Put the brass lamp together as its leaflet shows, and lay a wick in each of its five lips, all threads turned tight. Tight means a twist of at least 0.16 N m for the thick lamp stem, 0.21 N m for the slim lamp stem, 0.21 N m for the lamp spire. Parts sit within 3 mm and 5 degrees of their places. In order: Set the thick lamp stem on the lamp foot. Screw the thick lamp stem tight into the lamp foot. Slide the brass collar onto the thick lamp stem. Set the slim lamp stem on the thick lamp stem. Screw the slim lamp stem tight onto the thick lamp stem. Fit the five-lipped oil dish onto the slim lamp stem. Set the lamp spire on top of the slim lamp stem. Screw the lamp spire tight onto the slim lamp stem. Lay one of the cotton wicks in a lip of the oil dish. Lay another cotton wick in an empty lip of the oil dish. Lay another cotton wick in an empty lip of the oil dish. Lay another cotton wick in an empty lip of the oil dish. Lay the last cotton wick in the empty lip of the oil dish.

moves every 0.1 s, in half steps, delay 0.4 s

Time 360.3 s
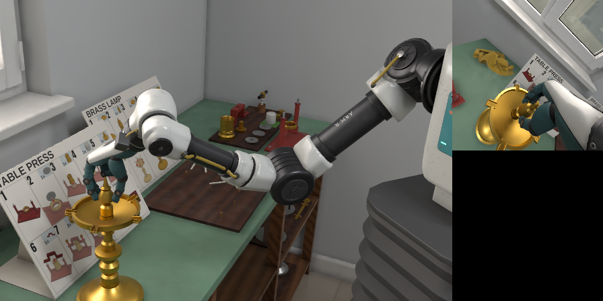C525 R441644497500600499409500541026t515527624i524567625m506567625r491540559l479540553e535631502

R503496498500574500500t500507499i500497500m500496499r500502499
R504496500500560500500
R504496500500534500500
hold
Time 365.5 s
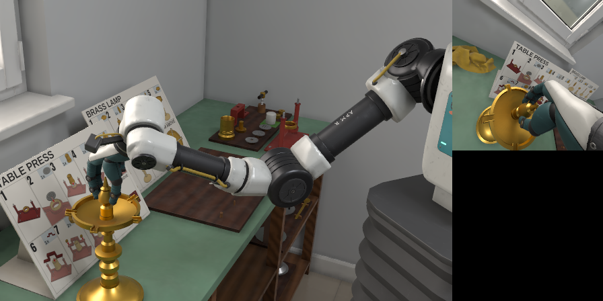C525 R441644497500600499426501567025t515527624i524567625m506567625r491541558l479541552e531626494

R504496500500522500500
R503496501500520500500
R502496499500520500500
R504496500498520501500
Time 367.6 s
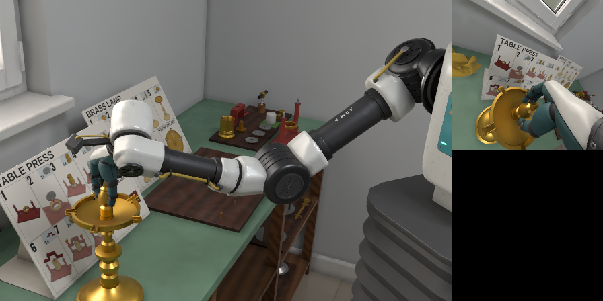C525 R441644497500600500438500578031t514523624i524569625m506570625r490542557l478541551e530625492

R502494499498388501500r500500502
R503494501497390499500
R503496501499394498500r500500501l500500502
R500494500497398499500
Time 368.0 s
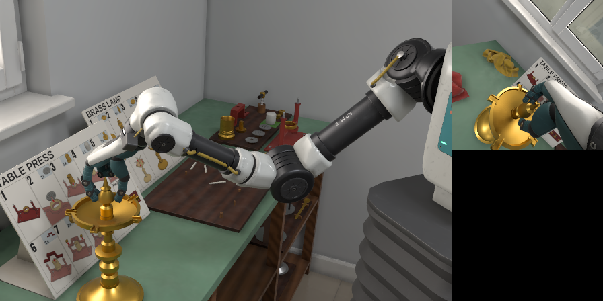C525 R441644498500600501400500509032t514523624i524570625m506570625r490540563l479540557e535632510

R500494500497404499500
R500494500498412501500
R502494499500426500500
R503494498500440500500
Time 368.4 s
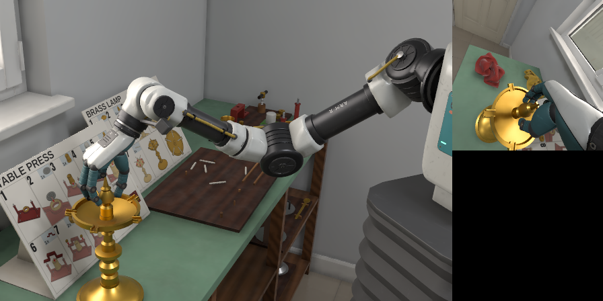C525 R441644498500600501425501433032t514523624i524571625m506571625r490540565l478539558e531624525

R505494497500466500500
hold
hold
hold
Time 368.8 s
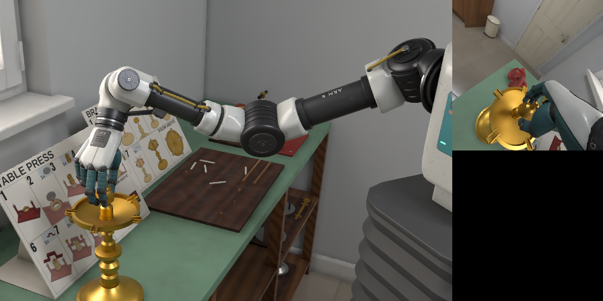C525 R440644498500600500480500402032t514523624i524571625m506571625r490540566l478539560e520610520

R506496499500504500500t501504500i500496500m500495500
R506496499500510500500
R504496500500522500500i500496500m500495500
R503498501500536500500t501500500i499500500m500499499
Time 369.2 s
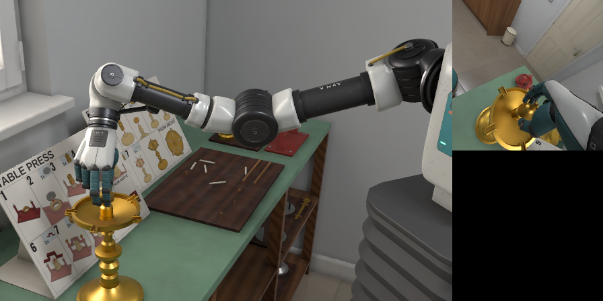C525 R440644498500600500495500400032t514523624i524570625m506571625r490540566l478539560e517604516

R505498502501552502500t501505499i499498499m500497498r500500499l501500499
R505496502501568502500t501510498i499495499m500495498r500500497l501500497
R504496500500582500500t501511498m500493498
R503496498498592501500i499494499m500492498r500500497
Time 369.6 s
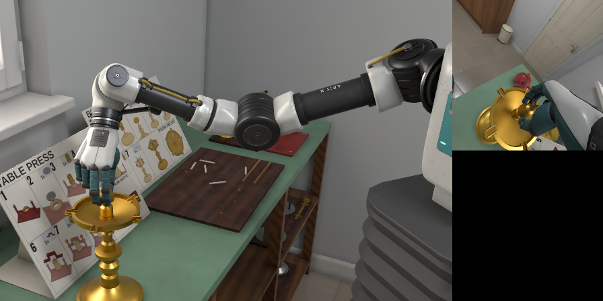C525 R441644498500600500490500401028t515525624i524568625m506568626r490540566l478539560e519608518

R503496498498602501500r500500497l501500498
R503496498500608500500i499494498l501500498
R503496498500610500500r500500497l500500498
R503496498500608500500t500510497r500500497l500500498
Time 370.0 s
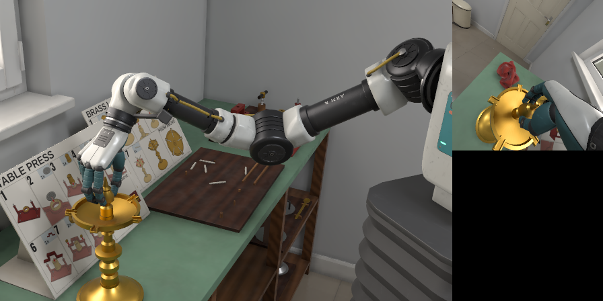C525 R441644498500600501442501418026t515528624i524568625m506569625r490540563l479539557e528620526

R503496498502610499500
R503496498502608499500i499494499r499501497l500501498
R503496498502610499500
R504496500502610499500
